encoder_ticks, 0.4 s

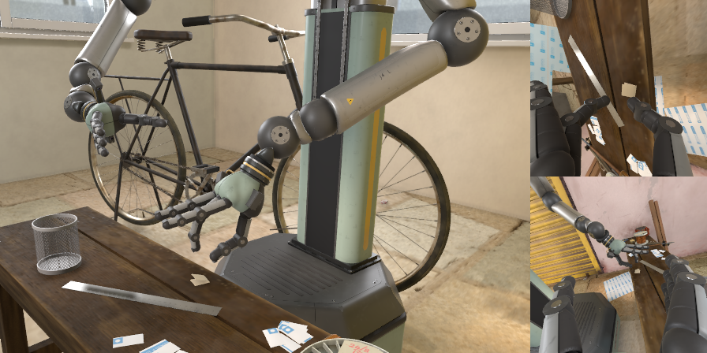R joints 44 42 -96 64 -18 66 123, 429 -115 225, -14 98 -14, 98 12 -17, 126, tips 0 -75 145, 23 74 147, 0 74 147, -23 74 147. L joints -12 28 -37 91 7 -33 31, 430 183 61, 58 -12 -80, -79 15 -59, 25, tips 0 22 145, 23 -100 132, 0 -20 147, -23 -101 131. Torso joints 652. Camera 815 800 392, -62 -74 -27, -77 64 2
2552,2524,958,2772,1845,2804,3451,126,0,-75,145,23,74,147,0,74,147,-23,74,147,1917,2368,1624,3080,2132,1671,2399,25,0,22,145,23,-100,132,0,-20,147,-23,-101,131,652

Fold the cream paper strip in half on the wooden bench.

2552,2524,958,2772,1845,2804,3451,126,0,-75,145,23,74,147,0,74,147,-23,74,147,1904,2384,1632,3129,2129,1641,2401,35,0,28,145,23,-103,128,0,-27,147,-23,-103,128,652
